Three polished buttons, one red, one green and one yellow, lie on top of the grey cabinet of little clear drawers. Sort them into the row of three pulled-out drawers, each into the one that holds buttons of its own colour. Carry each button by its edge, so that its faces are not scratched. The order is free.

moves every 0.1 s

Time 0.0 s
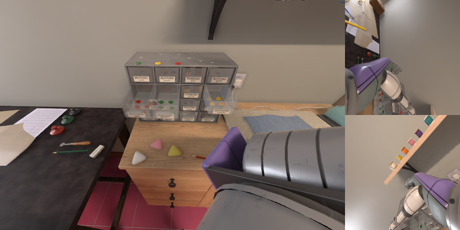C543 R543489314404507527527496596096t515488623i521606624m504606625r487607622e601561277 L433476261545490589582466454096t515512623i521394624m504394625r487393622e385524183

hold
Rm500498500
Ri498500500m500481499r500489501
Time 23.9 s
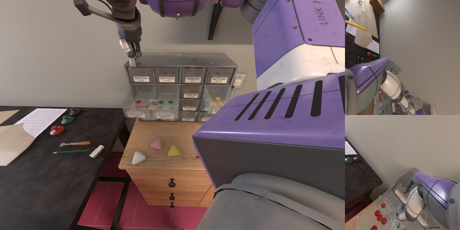C543 R458539354501600501470500596017t517524607i517570607m506544574r490541566e542493324 L433477261545490589582466454096t515512623i521394624m504394625r487393622e385524183

R503499530502484501500e512519508
R503501529502484501500e509517507
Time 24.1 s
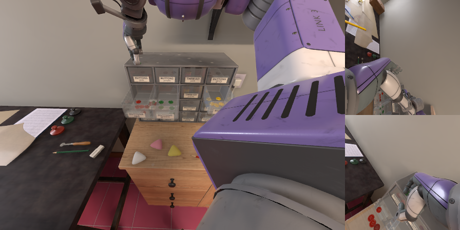C543 R459538362499600502456498590017t517524607i517570607m506544574r490541566e545497326 L433476261545490589582466454096t515512623i521394624m504394625r487393622e385524183

R504502527501486501500
R503501522501488501500
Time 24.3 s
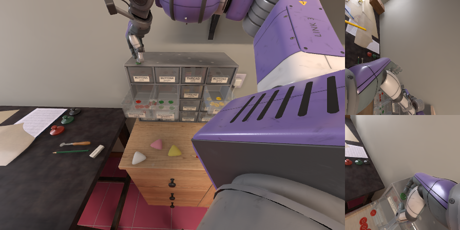C543 R460538366499600502448498585017t517524607i517570607m506544574r490541566e547500327 L433476261545490589582466454096t515512623i521394624m504394625r487393622e385524183

R501502512
hold
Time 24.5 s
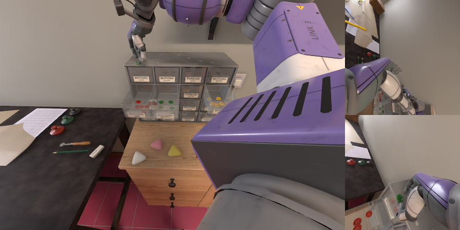C543 R460539371498600503441497581017t517524607i517570607m506544574r490541566e547501327 L433476261545490589582466454096t515512623i521394624m504394625r487393622e385524183

R500500500
R500500500500500500500
hold
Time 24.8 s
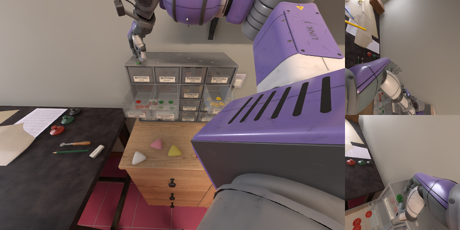C543 R460539371498600503441497581017t517524607i517570607m506544574r490541566e547501328 L433476261545490589582466454096t515512623i521394624m504394625r487393622e385524184

R500500500
hold
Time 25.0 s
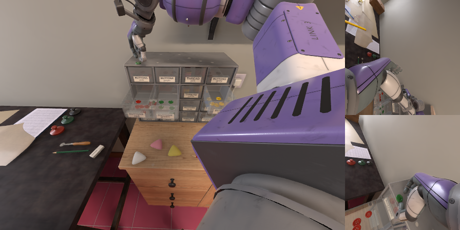C543 R460539371498600503441497581017t517524607i517570607m506544574r490541566e547501327 L433476261545490589582466454096t515512623i521394624m504394625r487393622e385524183

R498504502
R495508504
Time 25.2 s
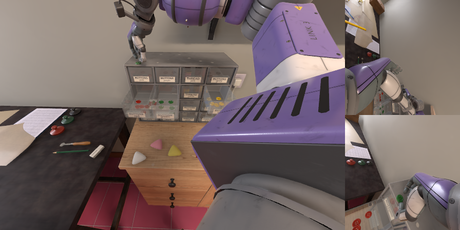C543 R459540372498600503441497581017t517524607i517570607m506544574r490541566e547501328 L433476261545490589582466454096t515512623i521394624m504394625r487393622e385524184

R495509504
R496508503
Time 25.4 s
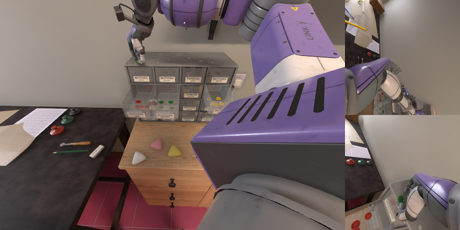C543 R458542372498600502441497581017t517524607i517570607m506544574r490541566e546501328 L433476261545490589582466454096t515512623i521394624m504394625r487393622e385524183

R498506501
R500504500
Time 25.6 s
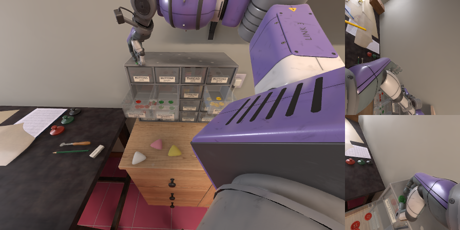C543 R458543373498600503441497581017t517524607i517570607m506544574r490541566e545502328 L433476261545490589582466454096t515512623i521394624m504394625r487393622e385524183

hold
hold
Rt500503500i500497500
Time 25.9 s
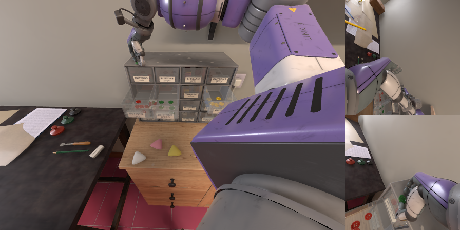C543 R458543373498600503441497581017t517524607i517570607m506544574r490541566e545502328 L433476261545490589582466454096t515512623i521394624m504394625r487393622e385524183

Rt501505500i501495500
hold
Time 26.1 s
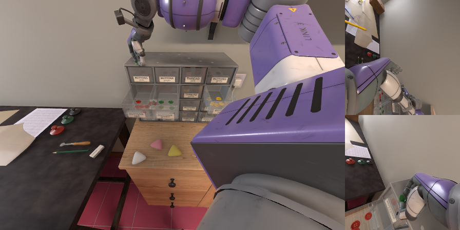C543 R458543373498600503441497581012t517527607i518566608m506544574r490541566e545502328 L433476261545490589582466454096t515512623i521394624m504394625r487393622e385524184

Ri501495500
Ri500495500
